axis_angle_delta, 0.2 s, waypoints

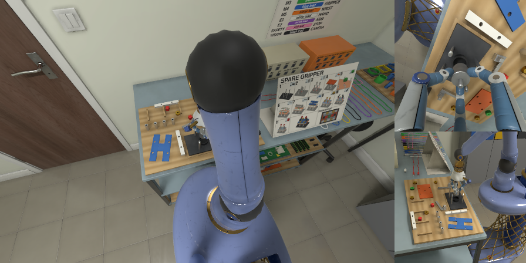R 382 -1 113, 0 0 -100, 100 -1 0, 29, tips 0 -22 145, 20 12 146, -19 11 146. Base. Head -15 57. Camera 8 133 728, 52 -14 -84, -27 -96 0

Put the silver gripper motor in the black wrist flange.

position: 0.0 0.0 -0.4; rotation: 0.04 0.40 0.91 0.7; gripper: 1.4; thumb: 0.0 2.8 -1.7; index: -3.6 -2.0 -2.7; middle: 3.4 -2.0 -2.7
base: 0.0 0.0 0.0
head: 0.3 0.0
